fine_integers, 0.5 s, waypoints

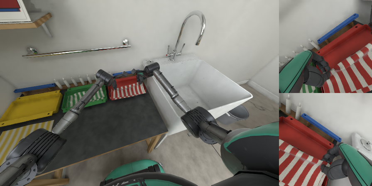R 646 -165 72, -1 10 -100, 100 6 0, 0, tips 16 42 122, 23 57 125, 7 57 124, -10 43 56, -22 42 51. L 632 22 71, 1 -9 -100, -100 -5 -1, 0, tips 16 -43 122, 23 -56 125, 6 -57 124, -10 -42 56, -22 -42 51. Base. Head -14 42. Camera 132 -20 561, 64 -18 -75, -24 -97 3
64648,-16490,7164,-21045,-22329,-998,0,1620,4225,12231,2288,5716,12491,655,5719,12443,-1030,4319,5605,-2191,4216,5102,63153,2247,7096,22409,-21224,1097,0,1623,-4251,12218,2286,-5646,12453,614,-5654,12362,-1046,-4249,5606,-2190,-4169,5109,0,0,0,-2451,7327

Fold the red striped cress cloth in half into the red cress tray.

68704,-16107,4944,-20944,-22417,-991,42,1626,4989,11931,2235,5278,12253,615,5212,12224,-1069,4267,5560,-2150,4217,5101,67191,2631,4856,22450,-21229,1151,0,1646,-4974,11927,2217,-5221,12294,572,-5349,12208,-1068,-4269,5589,-2143,-4170,5096,4,-8,0,-2450,7318
